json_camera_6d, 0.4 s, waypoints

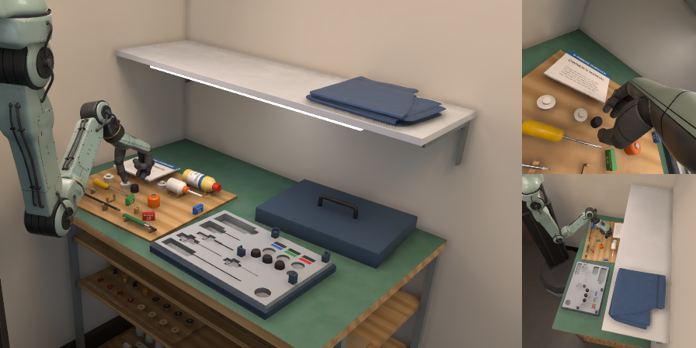R -404 4 1811, -6 91 40, 74 -23 64, 35, tips 20 29 148, 31 83 150, 8 83 150, -14 49 80. Base. Camera 1625, 6 -91 -40
{"arm": {"position": [-0.404, 0.004, 1.811], "rotation": [-0.675, -0.332, 0.659, 0.735, -0.231, 0.637], "gripper": 0.035, "thumb": [0.020, 0.029, 0.148], "index": [0.031, 0.083, 0.150], "middle": [0.008, 0.083, 0.150], "ring": [-0.014, 0.049, 0.080]}, "base": [0.000, 0.000, 0.000]}

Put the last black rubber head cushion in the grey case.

{"arm": {"position": [-0.405, 0.027, 1.834], "rotation": [-0.675, -0.334, 0.658, 0.735, -0.223, 0.641], "gripper": 0.035, "thumb": [0.020, 0.029, 0.148], "index": [0.031, 0.083, 0.150], "middle": [0.008, 0.083, 0.150], "ring": [-0.014, 0.049, 0.080]}, "base": [0.000, 0.000, 0.000]}
